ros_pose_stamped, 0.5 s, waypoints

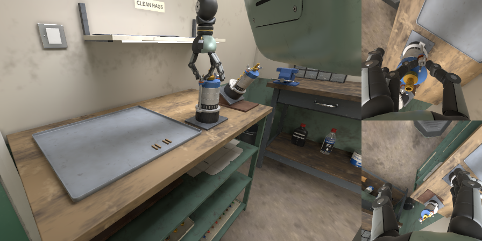R 449 -184 362, 0 0 -100, 0 100 0, 126, tips 0 -75 145, 23 74 147, 0 74 147, -23 74 147. L 578 120 218, 0 0 -100, 33 94 0, 13, tips 0 17 145, 23 -82 143, 0 -14 147, -23 -82 143. Base. Camera -153 219 343, 92 -2 -40, -2 -100 2
right_pose: {position: {x: 0.4489, y: -0.1841, z: 0.3623}, orientation: {x: 0.000, y: -1.000, z: -0.001, w: 0.001}}
right_gripper: {position: 0.1261}
right_thumb: {thumb_x: 0.0000, thumb_y: -0.0753, thumb_z: 0.1451}
right_index: {index_x: 0.0230, index_y: 0.0736, index_z: 0.1467}
right_middle: {middle_x: 0.0000, middle_y: 0.0736, middle_z: 0.1467}
right_ring: {ring_x: -0.0230, ring_y: 0.0736, ring_z: 0.1467}
left_pose: {position: {x: 0.5782, y: 0.1202, z: 0.2182}, orientation: {x: -0.170, y: -0.985, z: -0.002, w: 0.002}}
left_gripper: {position: 0.0129}
left_thumb: {thumb_x: 0.0000, thumb_y: 0.0167, thumb_z: 0.1452}
left_index: {index_x: 0.0230, index_y: -0.0818, index_z: 0.1432}
left_middle: {middle_x: 0.0000, middle_y: -0.0139, middle_z: 0.1467}
left_ring: {ring_x: -0.0230, ring_y: -0.0816, ring_z: 0.1435}
base: {forward: 0.0000, left: 0.0000, turn_left: 0.000}

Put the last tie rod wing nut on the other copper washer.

right_pose: {position: {x: 0.4490, y: -0.1843, z: 0.3622}, orientation: {x: 0.000, y: -1.000, z: -0.001, w: 0.000}}
left_pose: {position: {x: 0.5783, y: 0.1199, z: 0.2177}, orientation: {x: -0.170, y: -0.985, z: -0.003, w: 0.003}}
left_gripper: {position: 0.0158}
left_thumb: {thumb_x: 0.0000, thumb_y: 0.0181, thumb_z: 0.1453}
left_index: {index_x: 0.0230, index_y: -0.0798, index_z: 0.1450}
left_middle: {middle_x: 0.0000, middle_y: -0.0152, middle_z: 0.1468}
left_ring: {ring_x: -0.0230, ring_y: -0.0790, ring_z: 0.1452}
base: {forward: 0.0002, left: -0.0002, turn_left: 0.000}
